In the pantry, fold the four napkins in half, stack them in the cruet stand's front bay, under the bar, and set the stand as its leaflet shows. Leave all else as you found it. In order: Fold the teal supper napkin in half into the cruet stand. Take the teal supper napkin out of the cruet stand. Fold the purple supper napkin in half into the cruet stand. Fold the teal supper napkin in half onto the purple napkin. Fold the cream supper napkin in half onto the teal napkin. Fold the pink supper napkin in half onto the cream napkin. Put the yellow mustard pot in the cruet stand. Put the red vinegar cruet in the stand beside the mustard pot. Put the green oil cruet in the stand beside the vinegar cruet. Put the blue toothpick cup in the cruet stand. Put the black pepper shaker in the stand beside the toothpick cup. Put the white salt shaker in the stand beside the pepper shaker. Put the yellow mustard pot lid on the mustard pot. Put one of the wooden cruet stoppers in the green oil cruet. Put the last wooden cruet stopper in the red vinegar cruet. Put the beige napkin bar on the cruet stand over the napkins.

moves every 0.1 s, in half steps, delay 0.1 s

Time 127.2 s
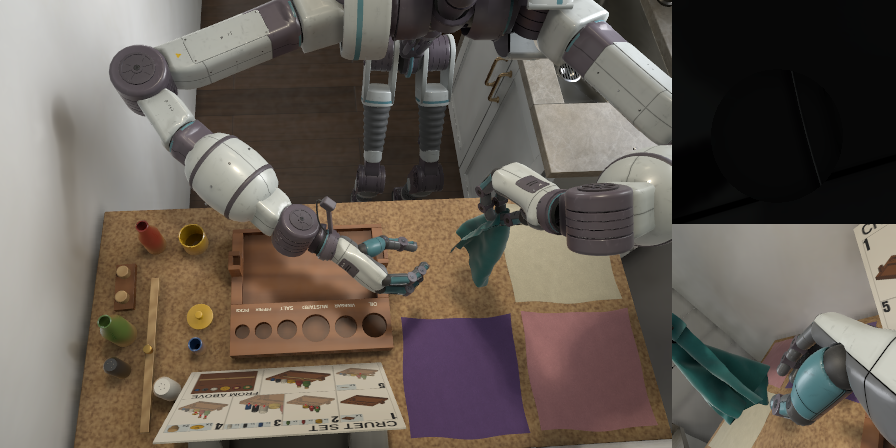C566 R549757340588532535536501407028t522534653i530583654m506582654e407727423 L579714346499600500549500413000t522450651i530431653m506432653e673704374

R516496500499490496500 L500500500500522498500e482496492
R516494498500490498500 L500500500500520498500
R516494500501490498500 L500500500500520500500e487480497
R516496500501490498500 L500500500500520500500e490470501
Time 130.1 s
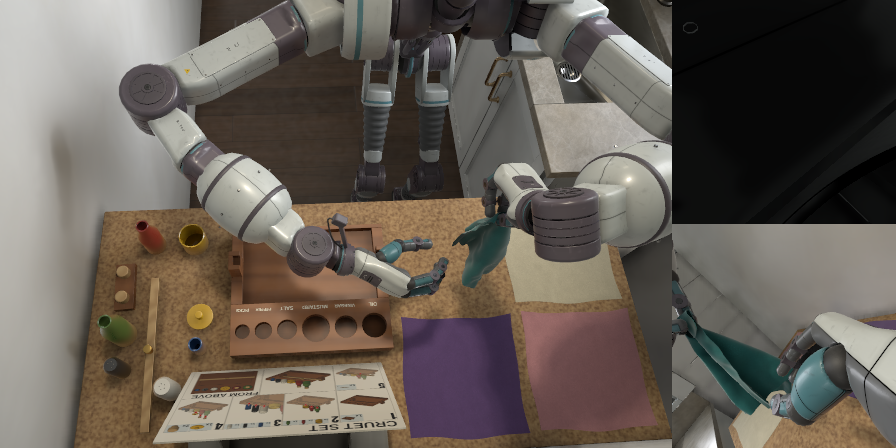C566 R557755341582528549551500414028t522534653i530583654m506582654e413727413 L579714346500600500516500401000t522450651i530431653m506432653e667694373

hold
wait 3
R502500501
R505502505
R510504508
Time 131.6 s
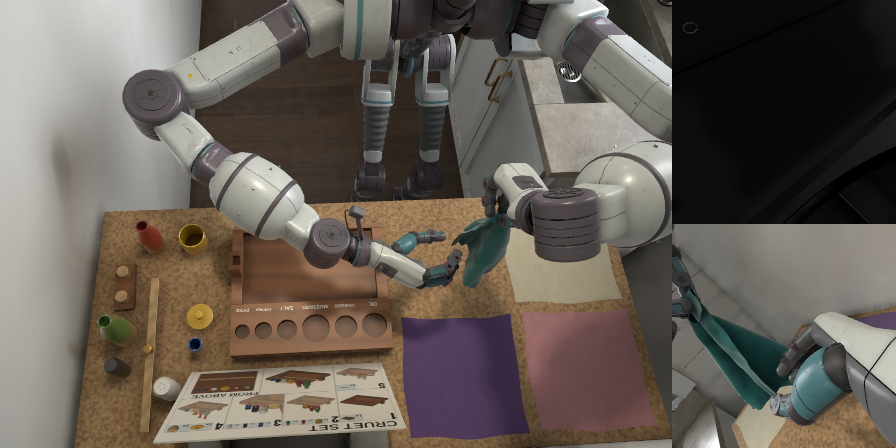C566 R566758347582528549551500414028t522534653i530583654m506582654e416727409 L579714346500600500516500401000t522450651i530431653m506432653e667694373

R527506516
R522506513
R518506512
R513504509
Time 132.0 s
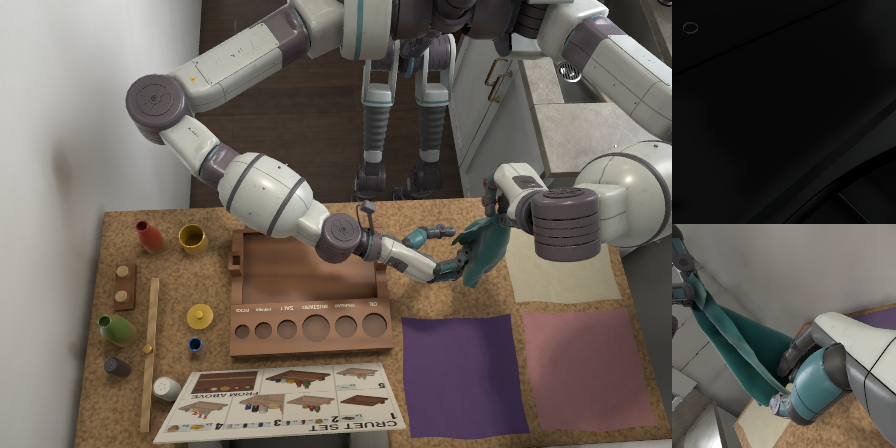C566 R571759350582528549551500414028t522534653i530583654m506582654e417728407 L579714346500600500516500401000t522450651i530431653m506432653e667694373

R508502506
R505500503502500500500
hold
hold
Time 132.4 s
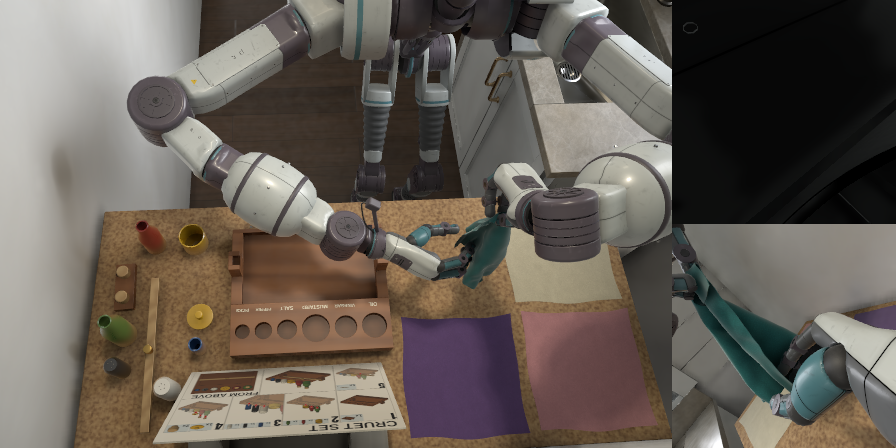C566 R573759352582527550552500414028t522534653i530583654m506582654e418728406 L579714346500600500516500401000t522450651i530431653m506432653e667694373

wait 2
Rt500502500i500499500m500498500
Rt500504500i500496500m500495500
hold
Rt500504500i500496500m500495500
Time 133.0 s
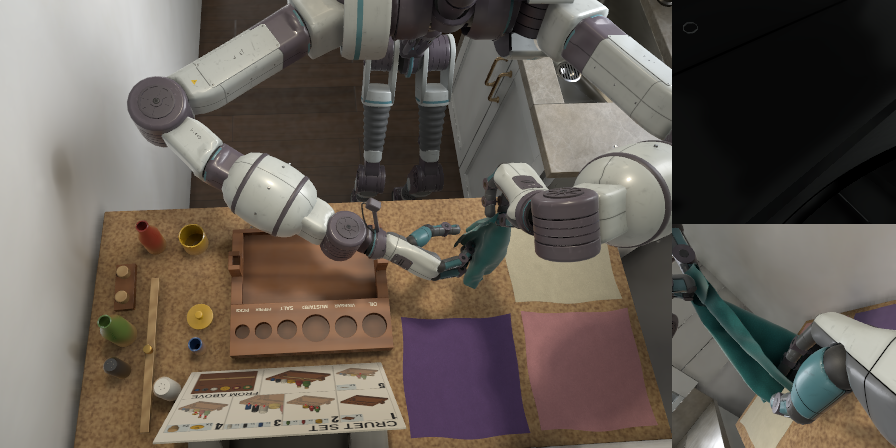C566 R573759352582527550552501414021t522537653i530579654m506578654e418728406 L579714346500600500516500401000t522450651i530431653m506432653e667694373

Rt500503500i500496500m500495500
Rt500503500i500496500m500495500
Rt500503500i500496500m500495500
Rt499504500i500496500m500495500
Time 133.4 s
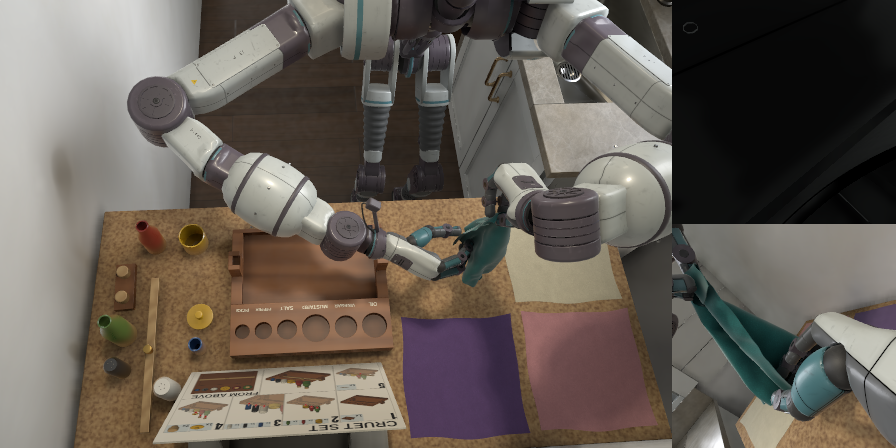C566 R573759352582527550552501414012t522541653i530575654m506572655e418728406 L579714346500600500516500401000t522450651i530431653m506432653e667694373

Ri500496500m500495500
Rt500504500i500495500m500495500
Rt500504500i500495500m500495500
Rt500504500i500495500m500495500
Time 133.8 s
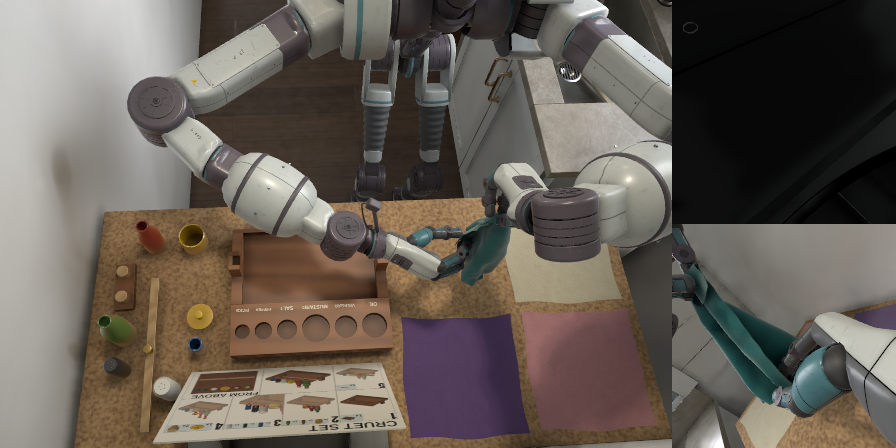C566 R573759352582527550552501414002t521545653i530569655m506566655e418728406 L579714346500600500516500401000t522450651i530431653m506432653e667694373

Rt500504500i500495500m500495500
Rt500504500i500495500m500496500
Rt500504500i500494500
Rt500506500i500494499
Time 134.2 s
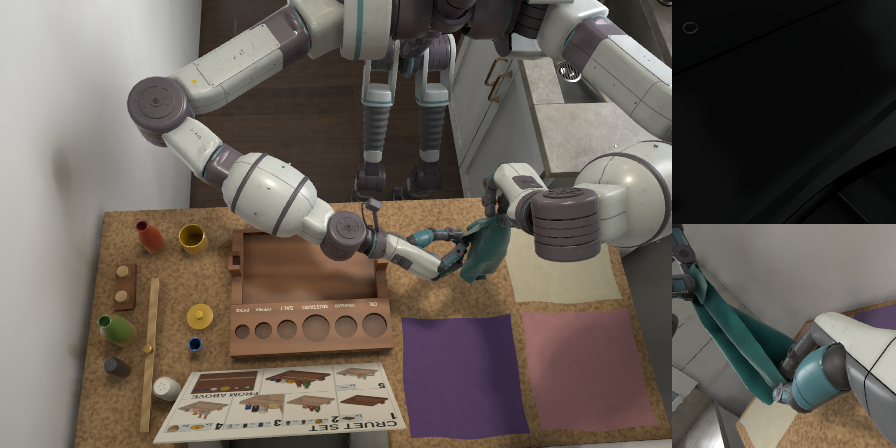C566 R573759352582527550552501414000t521547654i530566656m506562655e418728406 L579714346500600500516500401000t522450651i530431653m506432653e667694373

Rt500505499
Rt500508498i500494498m500497499
Rt501512496i500491497m500496498
Rt501516495i499488496m501495497
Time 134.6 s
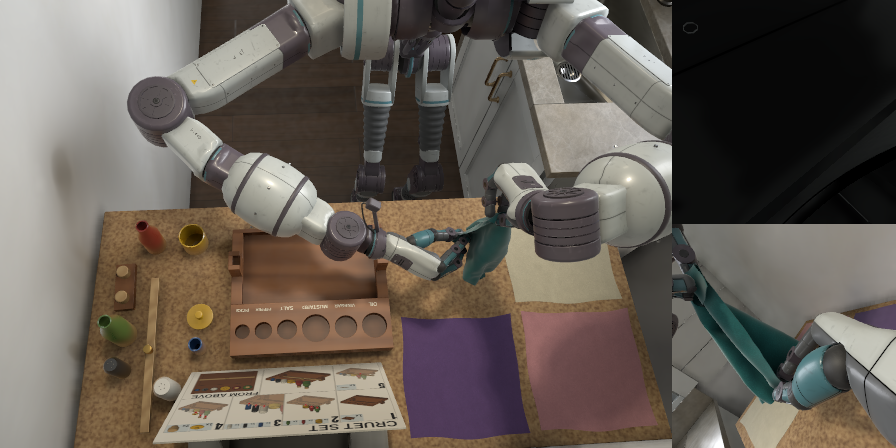C566 R573759352582527550552501414000t522548654i530564655m505561655e418728406 L579714346500600500516500401000t522450651i530431653m506432653e667694373

hold
hold
hold
hold
hold
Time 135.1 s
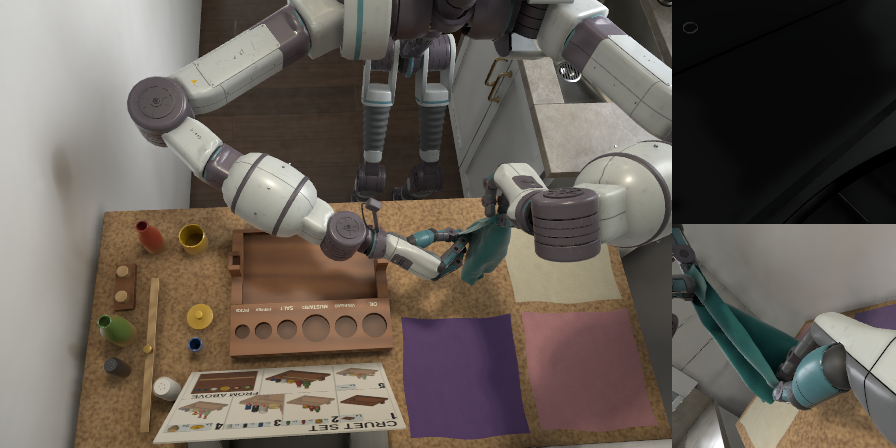C566 R573759352582527550552501414000t521548654i530564655m506561655e418728406 L579714346500600500516500401000t522450651i530431653m506432653e667694373

hold
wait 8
R498500499498500500500 L502500500500498500500
L502500500500494500500
R496498499499502502500 L502500500500490500500
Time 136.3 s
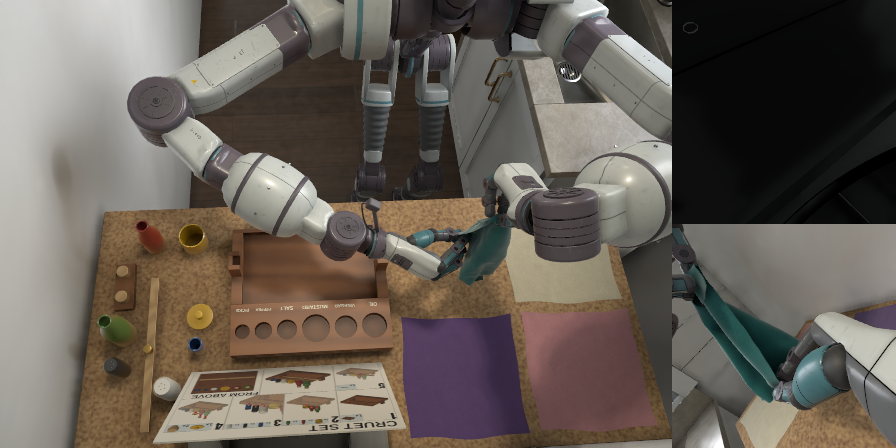C566 R572759351582528549552500414000t521548654i530564655m506561655e417728407 L579714345500600500517500401000t522450651i530431653m506432653e667694373

R494494500497502505500 L504502501500484500500
R492492500496504507500 L506502500500478500500e521494511
R492490502494504510500 L506502500500474500500
R492490502495504512500 L507502502500472500500
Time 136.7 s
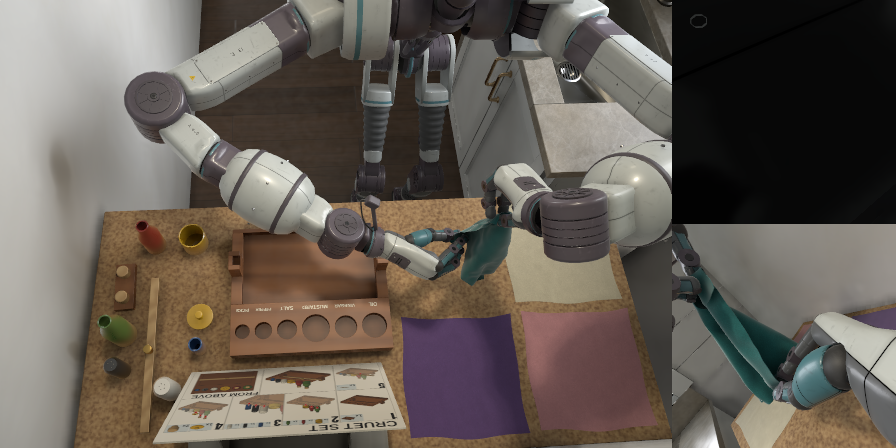C566 R571758351582532547550500413000t521548654i530564655m506561655e416723408 L580715345500600500530500404000t522450651i530431653m506432653e671693375

R489490499495504512500 L508504500500472500500
R489492499494504510500 L508504500500472502500e534498518
R491490498494504510500e498458507 L506502500500472502500
R492490500495504512500e500458506 L506502500500470500500
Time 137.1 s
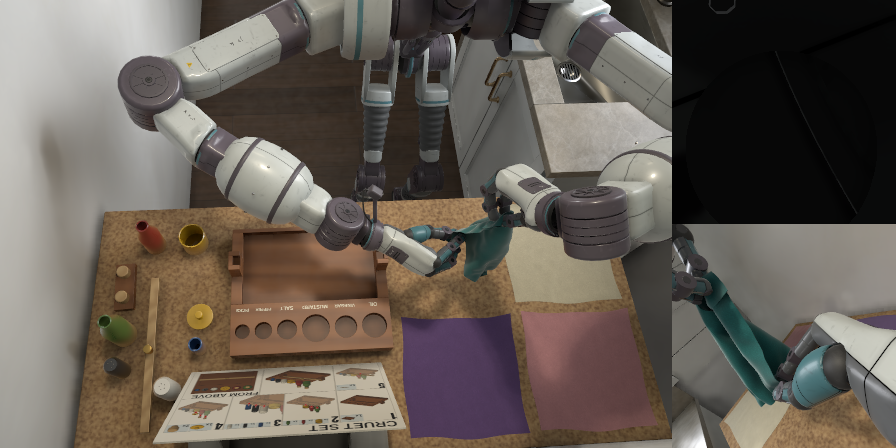C566 R569757351581540543547500412000t521548654i530564655m506561655e416714409 L582715346500600500548500412000t522450651i530431653m506432653e678693379

R492490500495504512500e500456506 L508504500500470500500
R491488498495504512500m500496498e500452508 L508502500499472502500
R492492500495504512500e500456508 L508504500500472502500
R492490500495504512500e506448507 L508502500500472502500
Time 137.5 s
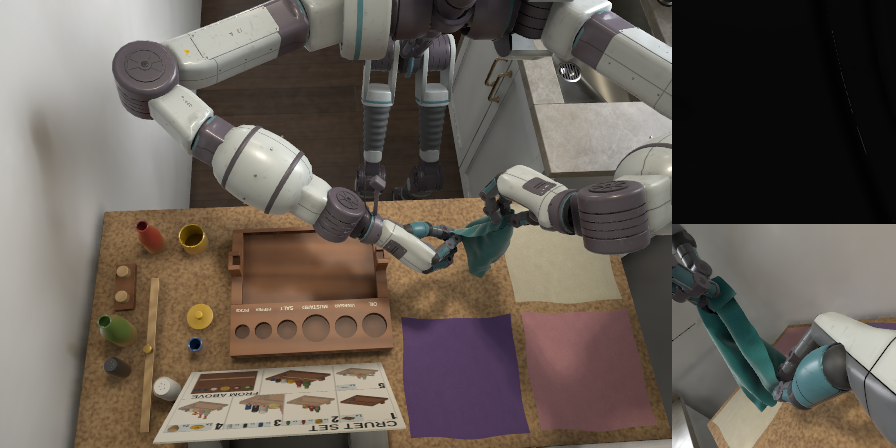C566 R567755350579548539544500410000t521548654i530564655m506560655e416705411 L583716346500600500566500425000t522450651i530431653m506432653e684693383

R492490500494504510500 L506504500500472500500
R494490500495504512500 L506504500500472500500
R494488500495504512500 L506502500498472500500
R494490500495504512500 L508504500499470502500
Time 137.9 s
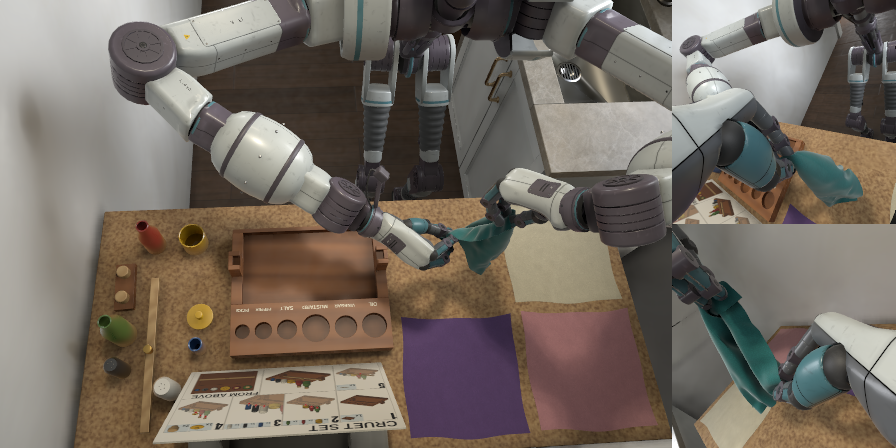C566 R565753350576555534541500409000t521548654i530564655m506560655e417693413 L584717346501600500580499440000t522450651i530431653m506432653e690693387

R494490500495504512500 L508504500500472502500e529496524
R496490499495504512500 L506504500500472502500e527492524
R496490499495504512500 L504504501500472500500
R496490499497502511500 L506504500500470500500
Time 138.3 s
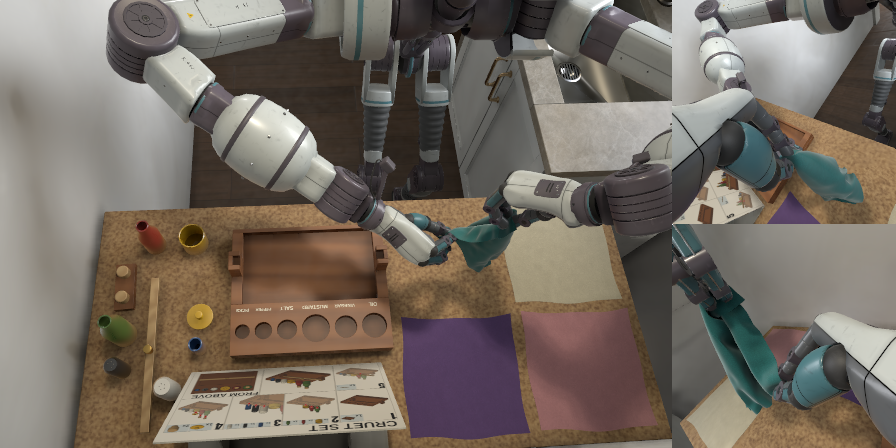C566 R563751349573562529538499407000t521548654i530564655m506560655e421680414 L586718346500600500591500458000t522450651i530431653m506432653e696692392

R494490500497502513500 L508504500498472500500
R494492500495504514500 L508504500499472502500
R496490499495504512500 L506504500500472502500e525492527
R498490500497504511500 L509504502500472500500
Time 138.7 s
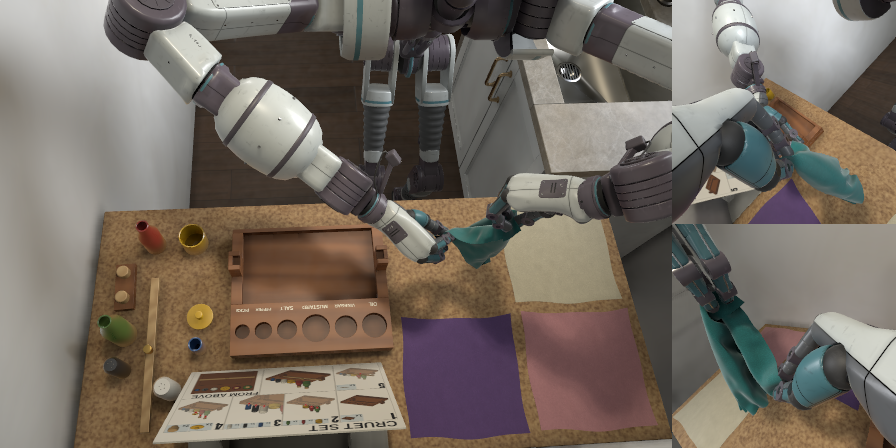C566 R561750349568569525535499406000t521548654i530564655m506560655e427666417 L587719346500600500597500478000t522450651i530431653m506432653e701691397

R496490499497504513500 L506504500500472500500
R496490499495502514500 L506506500500472500500
R498490499495502514500 L506504500498470500500
R498490499497504511500 L506504500498470500500
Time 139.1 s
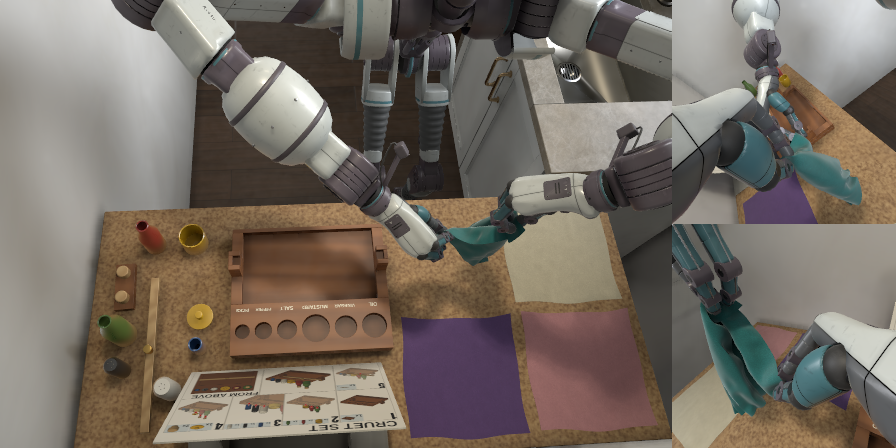C566 R560748349563575522533499406000t521548654i530564655m506560655e435652419 L588720346501600501600499498000t522450651i530431653m506432653e706690402

R498490499497504511500 L506504500499472502500e519488528
R496490501497502513500 L506504500500472502500
R496490499497502513500 L506504500500472500500
R498488499495504514500 L506504500500472500500
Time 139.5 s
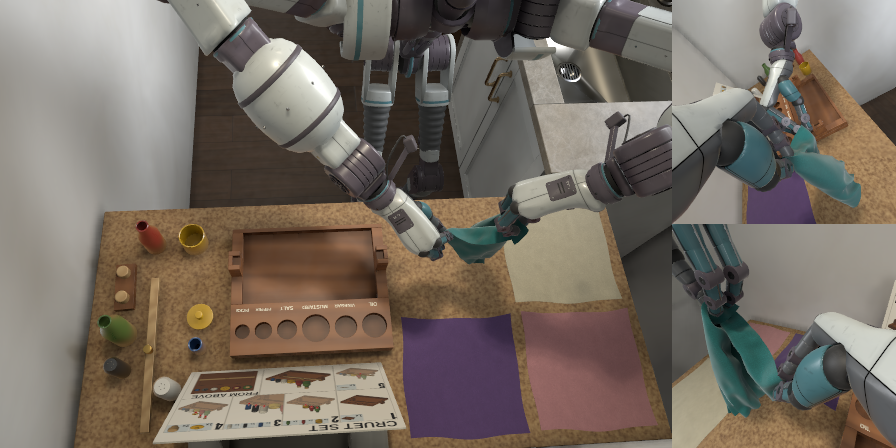C566 R559745348557580519531500405000t521548654i530564655m506560655e444642423 L590720346500600501598500520000t522450651i530431653m506432653e709688407

R498490499497504513500 L506506500498472500500
R500492502499502511500e530466513 L507504502498476500500
R499494502498500509500e506490507 L506504500500480500500
R495494497496502509500e500496506 L502502500500482500500
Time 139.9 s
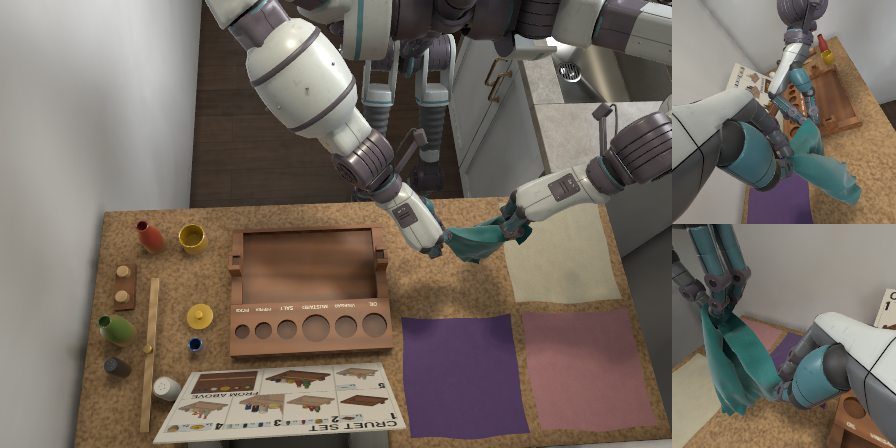C566 R558744348551585516529500404000t521548654i530564655m506560655e450634426 L591721346500600500593500537000t522450651i530431653m506432653e711686411

R493492496496504509500e500496508 L502506500500478500500
R495490497497504511500e502492510 L504504501498474500500
R498488499497504511500e509488510 L509504502498472500500
R500488498497502511500e513486509 L509504502500472500500
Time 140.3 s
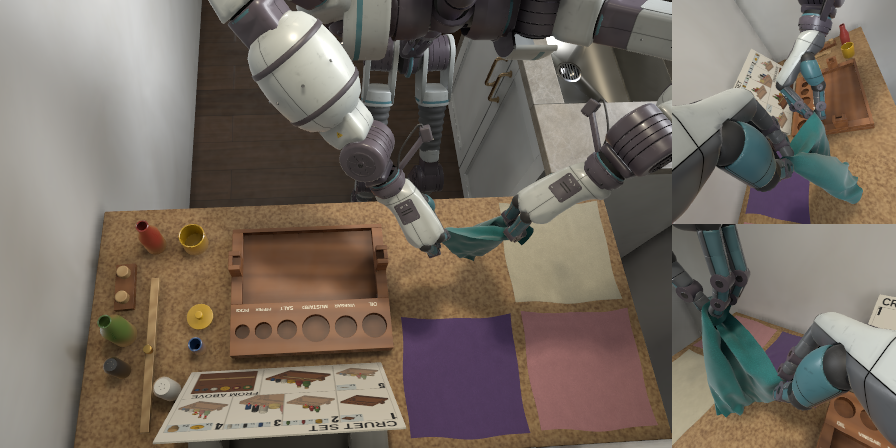C566 R557742347545588513527500404000t521548654i530564655m506560655e451633427 L592722346500600500585500553000t522450651i530431653m506432653e713684414

R500490498497502511500e513488509 L508506500500472500500
R498490499497504513500e508490506 L506506499500472500500
R496490499497504513500e503494505 L506508499500470500500
R497488497497502511500e503494505 L504504501500470498500
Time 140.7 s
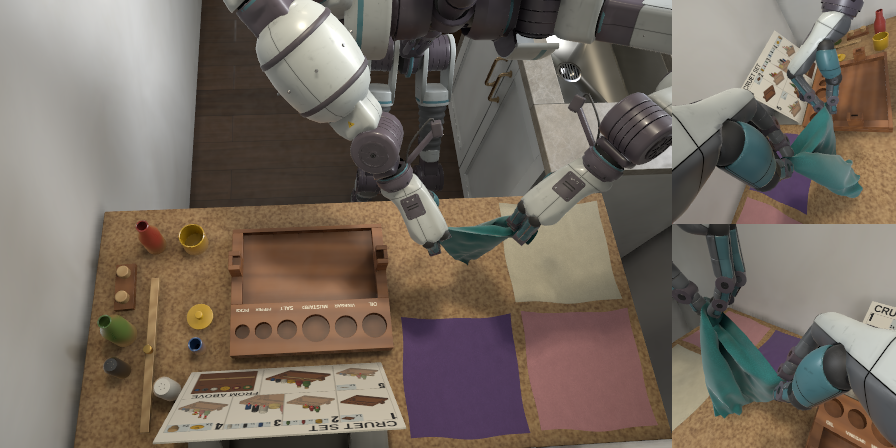C566 R556740347537592509524500403000t521548654i530564655m506560655e452631429 L593724346500600501572500569000t522450651i530431653m506432653e714681417

R498490499497502511500e503498503 L507508502500472498500
R498488499497504513500e503498503 L506506500498472500500e499496502
R498490499497504513500e502498501 L506506500498472500500e501508496
R500490498497502513500e504498499 L506508500500472500500
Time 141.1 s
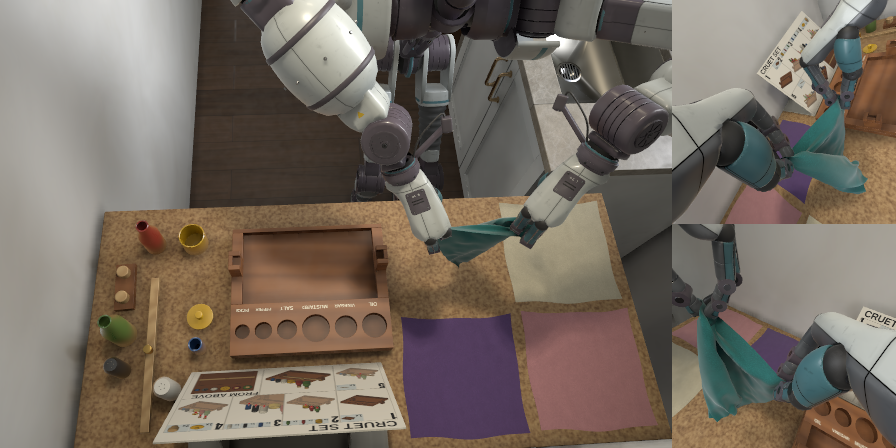C566 R555738347530595507522500402000t521548654i530564655m506560654e453630430 L595725346499600500556500583000t522450651i530431653m506432653e714680417

R500490498497502511500e504498499 L506506499500472498500
R498490499497502511500e503498497 L506506500500472498500
R498490499497502513500e503500495 L505506503500472500500
R498490499499504513500e502502493 L506508500500472500500
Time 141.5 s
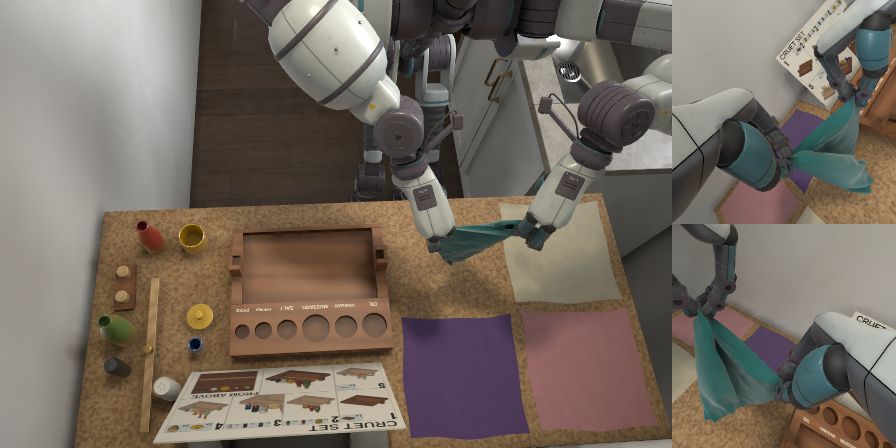C566 R555736346522598504521499402000t521548654i530564655m506560654e453630429 L596726346500600500538500593000t522450651i530431653m506432653e712678417

R500490498499504513500e502504493 L508510500500472498500e490502484
R500490498497502511500e502502493 L506506499500472498500e490514478
R501490498497502513500e504502491 L506508499500470500500
R500490498499502513500e503504489 L506506499500470500500
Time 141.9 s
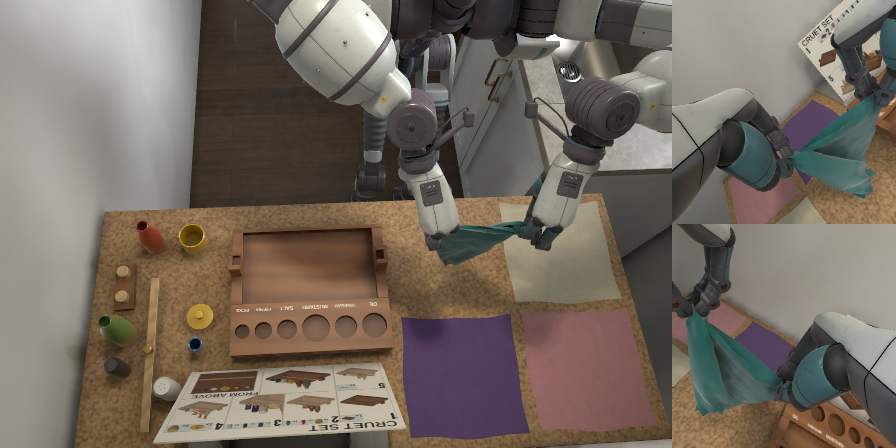C566 R554734346513599502518499402000t521548654i530564655m506560654e454631428 L597728346500600500518500598000t522450652i530431653m506432653e711679414

R500490498499502513500e503506487 L507508502500472498500
R500490498499502511500e503506487 L507508502501472498500
R500492498499504511500e503506487 L504506501501476498500
R500494498498502509500e501504489 L504504499500482498500
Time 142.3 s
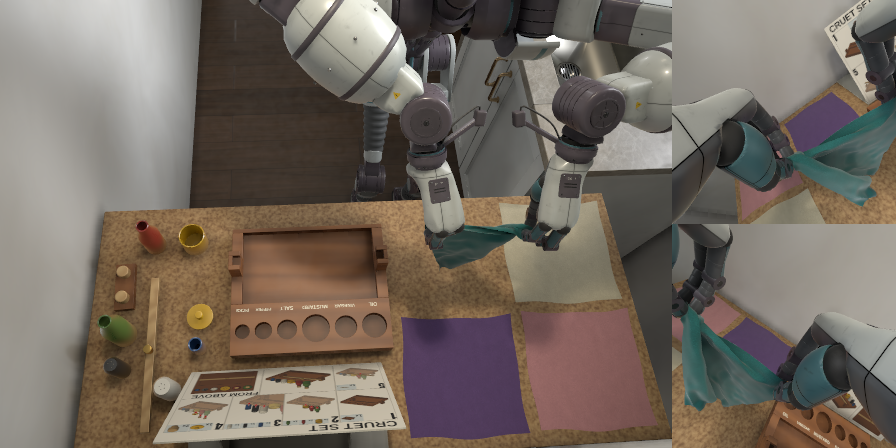C566 R554731345505600501516500401000t521548654i530564655m506560654e454632425 L599730346500600501497499600000t522450652i530431653m506432653e707676411

R500496498500502506500e497508488 L504504499500486498500
R500496500499500504500e493510489 L502502501500490498500
Re494508493
L500500500
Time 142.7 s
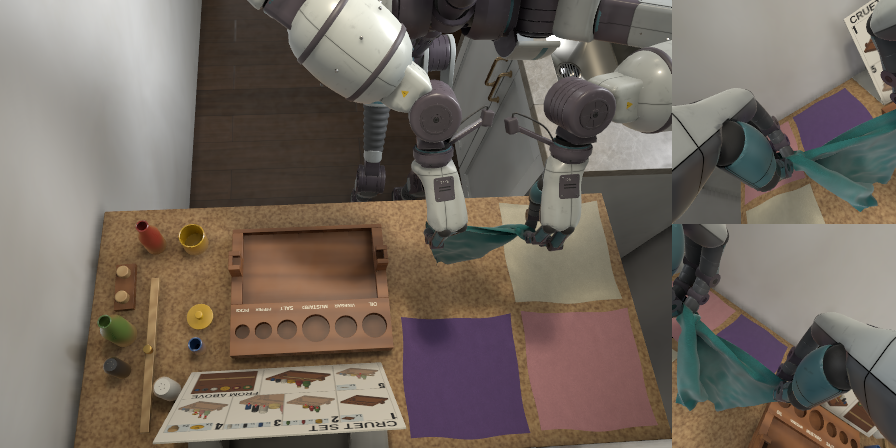C566 R554730345500600500516500401000t521548654i530564655m506560654e453633423 L599730346500600500488500599000t521450651i530431653m506432653e706674410

hold
hold
hold
hold
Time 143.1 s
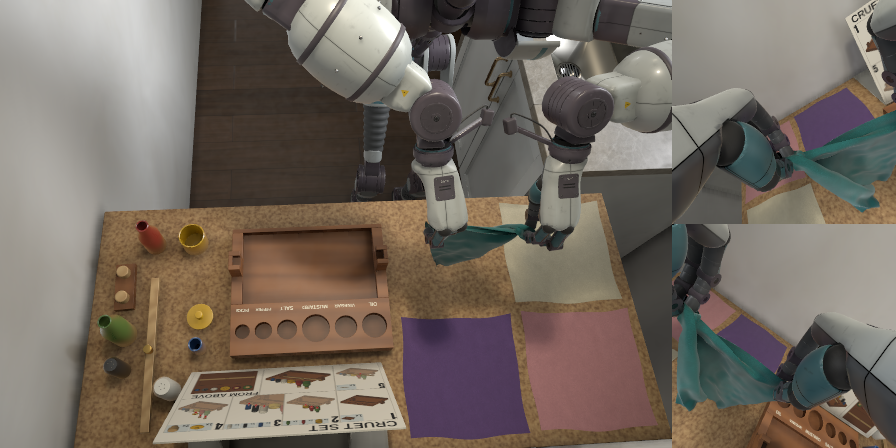C566 R554730345500600500516500401000t521548654i530564655m506560654e453633423 L599730346501600500488500599000t521450651i530431653m506432653e706674410

L500500500500500502500
hold
hold
hold
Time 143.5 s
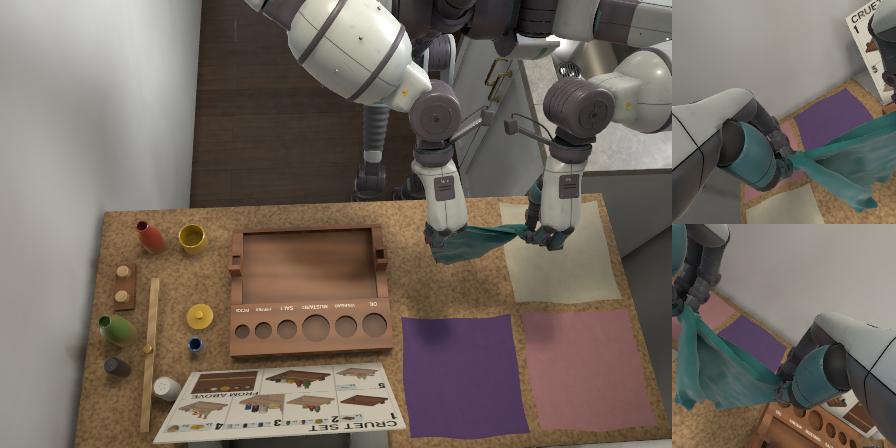C566 R554731345500600500516500401000t521548654i530564655m506560654e453633423 L599730346500600500488500599000t521450651i530431653m506432653e706675411

hold
hold
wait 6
Re494508493 L500500500500504500500
Re487516489 L500502502500508500500
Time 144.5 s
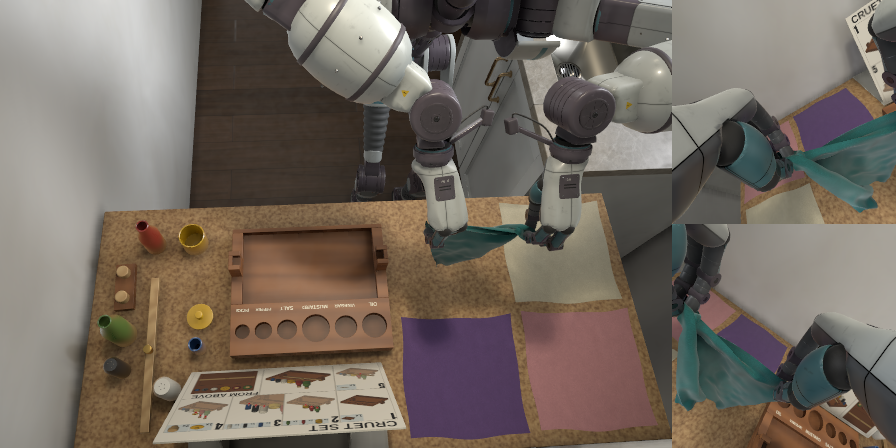C566 R554730345500600500516500401000t521548654i530564655m506560654e453634422 L599730346500600500489500599000t521450651i530431653m506432653e706675411

R499502502e484520487 L500502502500514500500
R499502502502502500500e486520487 L499502502500520500500
R499502504e486520487 L501502504500526500500
R499502504e487520489 L501504504500532500500
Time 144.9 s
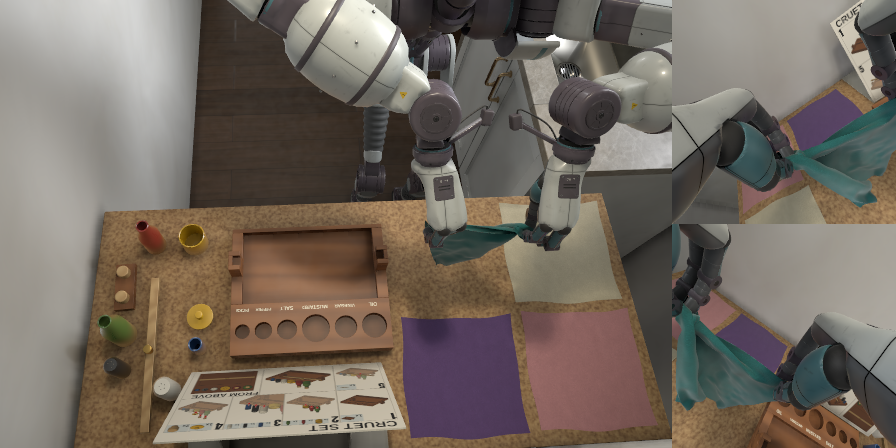C566 R553731345501600501515501401000t521548654i530564655m506560654e450638420 L599731347500600500503500600000t521450651i530431653m506432653e709677413

R501502506500500502500e486520487 L501504504500536500500
R500502506502500501500e488520486 L501504504500536502500
R499502504e486520487 L501502504500536502500
R499502504e489520488 L501504504499536502500i500503500
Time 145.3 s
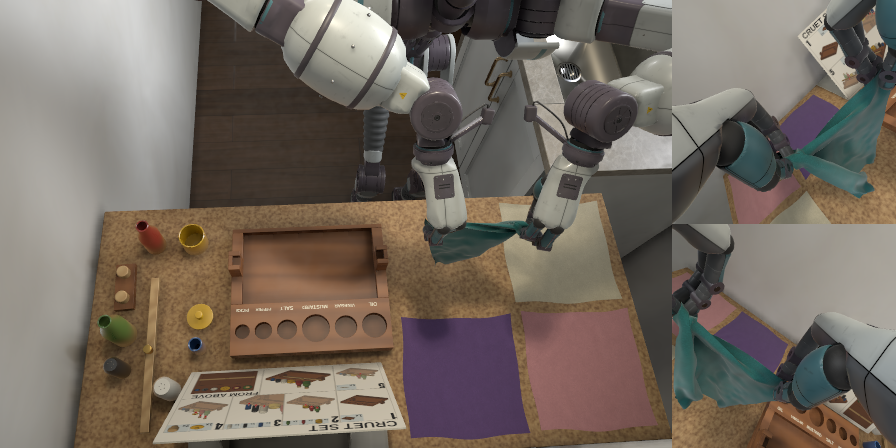C566 R554731347500600502515502401000t521548654i530564655m506560654e447642417 L599732348501600500528500596000t521450652i530431653m506432653e714682416

R500504506502502501500e490520486 L501504506500536502500
R500504506e489520488 L501504506500536502500
R499502504e489520488 L501502504500536500500m500501500
R499502504e489520488 L501504504500536500500t501497499
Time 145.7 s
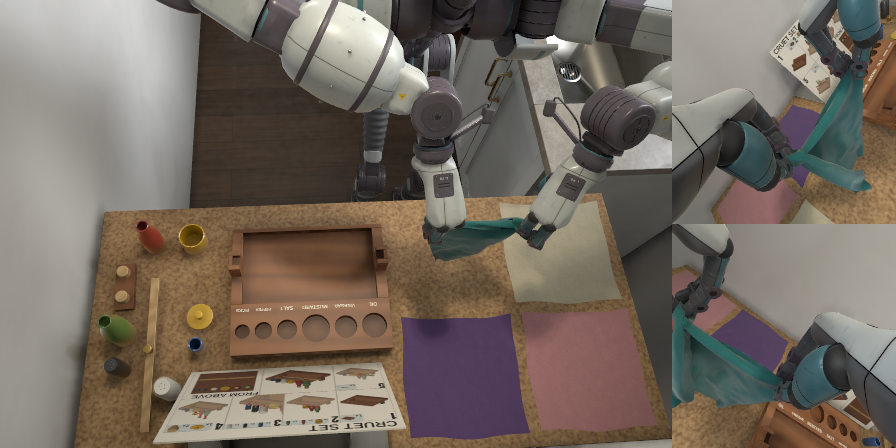C566 R554732348500600503514503401000t521548654i530564655m506560654e445647415 L599732349501600500552500585000t521450652i530431654m506432653e718688419

R499502504502500500500e489518488 L499504504500536502500
R498506507e491518490 L500504506500536502500
R500502506502502500500e494512493 L501504506500538502500i499504499
R500504506 L501504504502538500500
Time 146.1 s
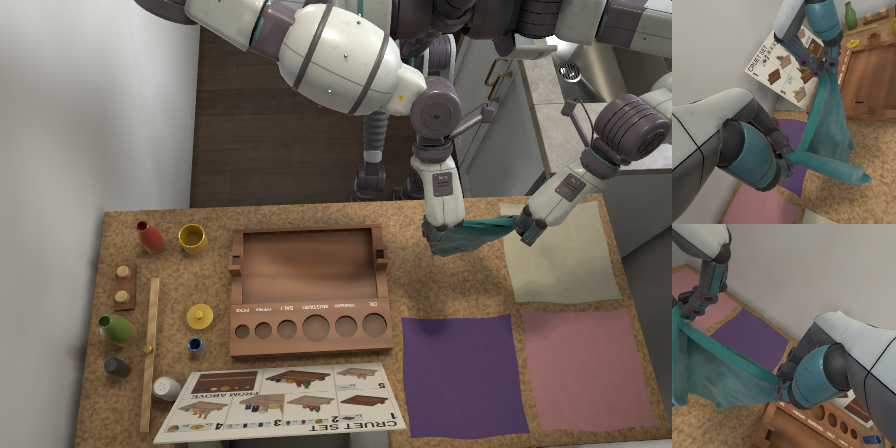C566 R553733349500600504513504401000t521548654i530564655m506560654e443650413 L599733350500600499573500569000t521450652i530431654m506433653e720692420

R500502506502500501500 L501502504502536500500
R499504504502500501500 L501504506500536500500t501496499
R499502504 L501504504500536502500
R500504506502502500500 L501504506502536501500
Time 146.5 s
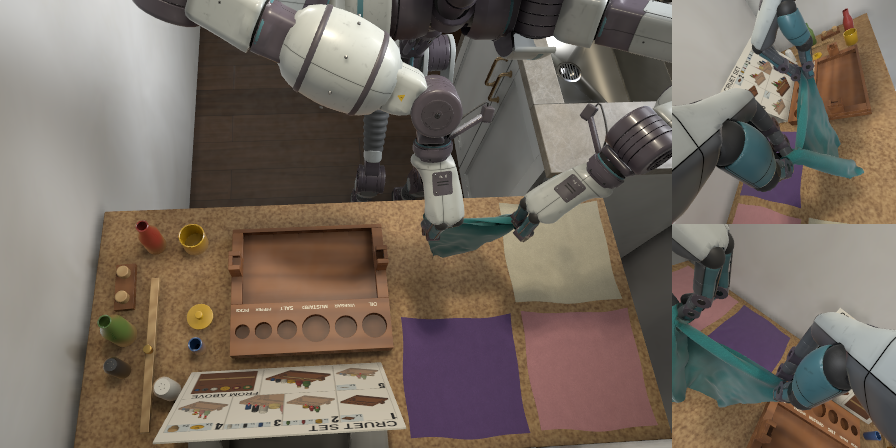C566 R553733350500600505513505401000t521548654i530564655m506560654e443650413 L599734351500600499588500547000t522450652i529431655m506433653e720696418

R498502507t501515495 L501504506502536500500i500505498m500501500
R498504507 L501504506500536500500e493508487
R499502504502500501500 L501504504500536500500
R499502504 L501502506502536500500
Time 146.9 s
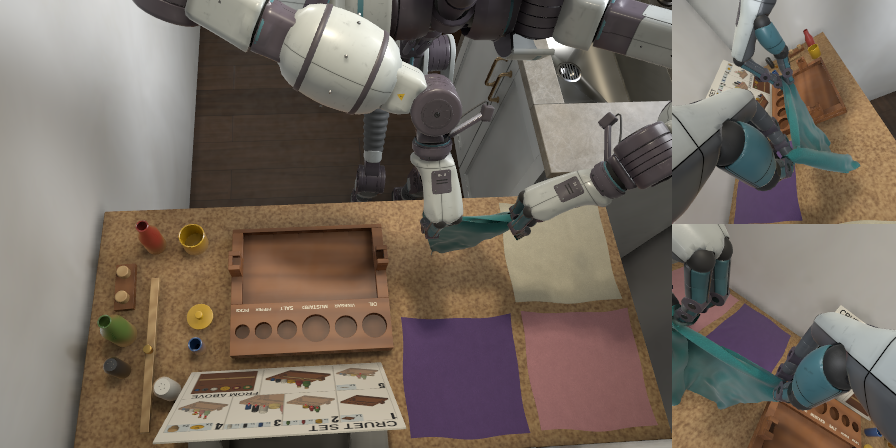C566 R553734352500600506512506401000t522548654i530564655m506560654e443650413 L599735352500600499597501523000t522449652i530430655m506434653e719698416

R499500504 L501502506502536500500
R500504506 L501504506502536500500
R500502506502502500500 L499504504501536498500
R499502504 L500504506501538498500e481504472
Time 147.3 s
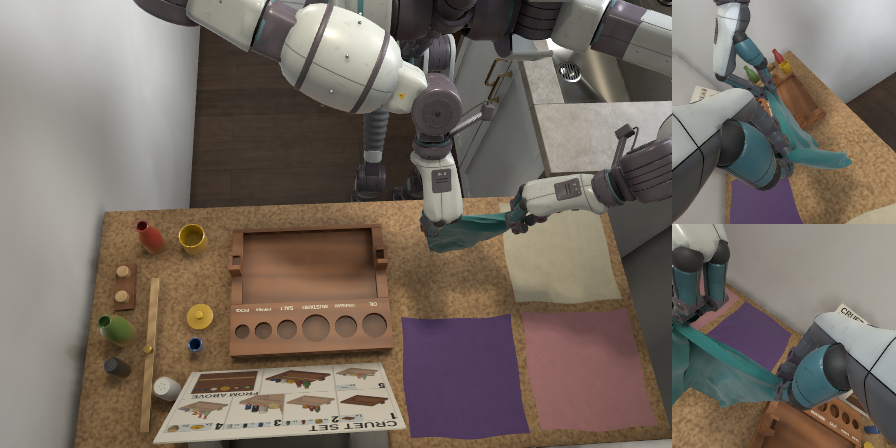C566 R553734353499600507511507401000t522548654i530564655m506560654e443650413 L600735353500600499600500497000t522449652i530430655m506434653e716702411

R497502505 L500502506500538500500
R498504507502500501500 L501502506500536500500
R500504506 L501506506501536498500
R501502504 L501502504501536498500e479502472
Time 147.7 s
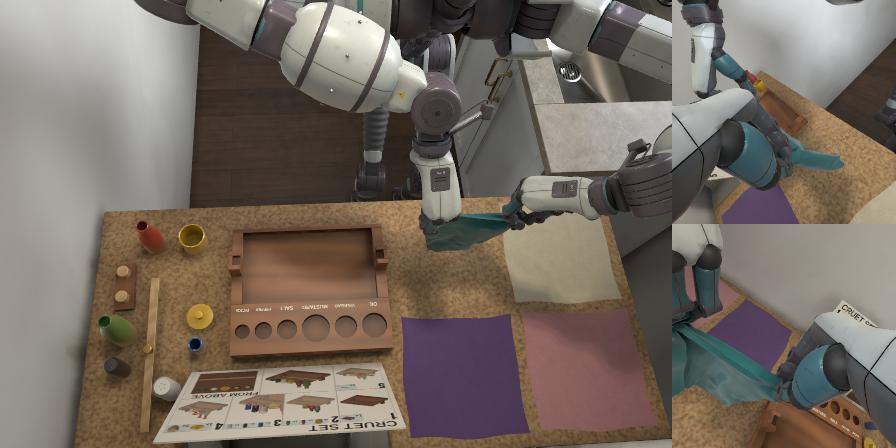C566 R553735354499600508511508401000t522548654i530564655m506560654e443649413 L600736355499600499596500471000t522449652i530430654m506434653e713703406

R499502504502502500500 L499504504502536500500
R498504507 L500502506500536500500
R498504507 L500504506500536498500
R500502506502500500500 L500502506501536498500e474498471
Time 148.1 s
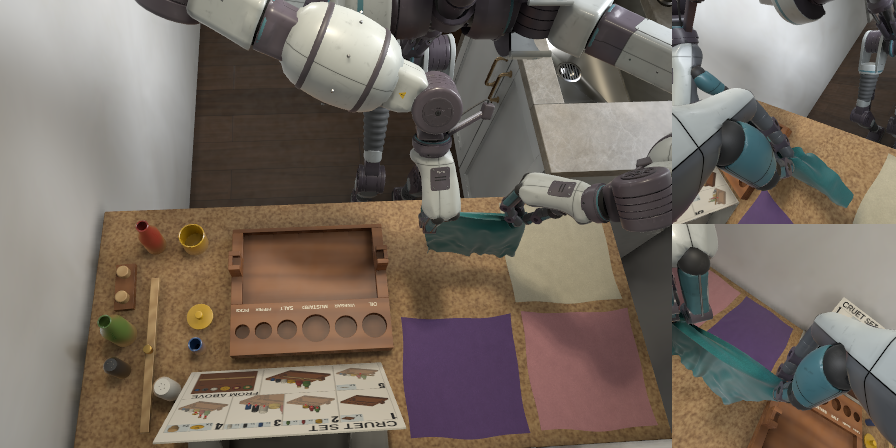C566 R553736355499600509510509401000t522548654i530564655m506560654e443649413 L600736356499600499585500447000t522449652i530430654m506434653e709705401

R500502506 L500504506501536498500
R499504504502500501500 L501504506500534498500
R499502504 L500502506500536498500
R500502506 L502502508501536498500e475500475
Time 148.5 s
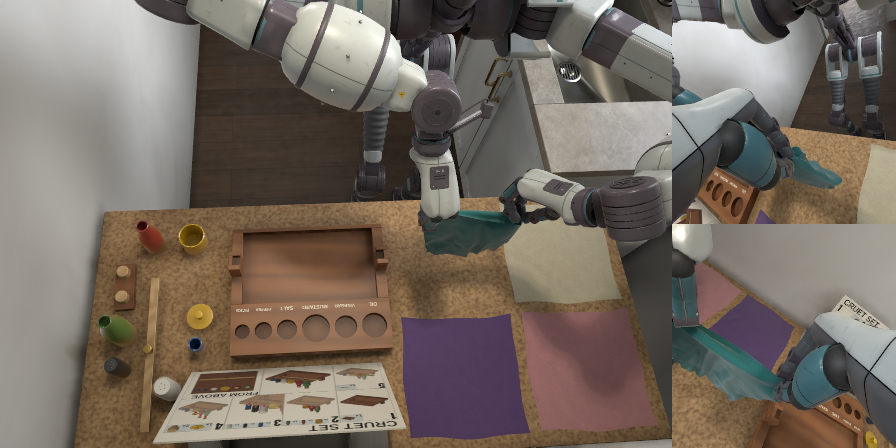C566 R553736357499599510510510401000t522548654i530564655m506560654e443649413 L600737357499600499568500427000t522449652i530431654m506434653e704705395

R500502506502502500500 L500504506502536500500e476496477
R500504506 L500504506500536500500
R500504506 L500502506500536498500
R499502504502500501500 L500502506500536498500
